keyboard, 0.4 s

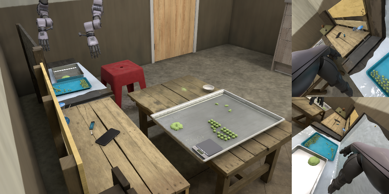R -877 566 2009, 0 100 0, 32 0 -95, 96, tips 15 -12 123, 26 105 124, 5 106 125, -16 106 122, -40 102 103. L -447 577 1805, 0 100 0, -32 0 95, 96, tips 15 12 123, 26 -105 124, 5 -106 125, -16 -106 122, -40 -102 103. Base. Camera 861, -2 48 88, 100 4 0

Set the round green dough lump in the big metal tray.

B 86 81 -8.6
